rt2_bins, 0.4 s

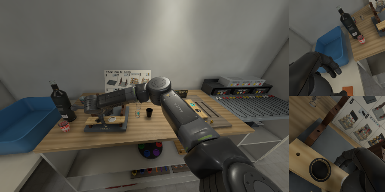R 595 -143 60, -2 -4 -100, 82 -57 1, 53, tips 14 13 124, 23 80 125, 6 81 125, -10 43 56, -22 41 51. L 403 301 307, 8 -3 -100, -96 26 -9, 36, tips 16 -21 124, 23 -72 125, 6 -72 126, -10 -40 66, -22 -39 60. Base. Head -37 29. Camera 90 -54 517, 67 -53 -51, -60 -80 3

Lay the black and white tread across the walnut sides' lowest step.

0 127 127 126 130 126 128 154 128 128 128 128 128 128 128 128 128 128 128 128 128 128 128 128 128 128 128 128 128 158 128 128 128 128 128 128 128 128 128 128 128 128 128 128 128 128 128 128 128 128
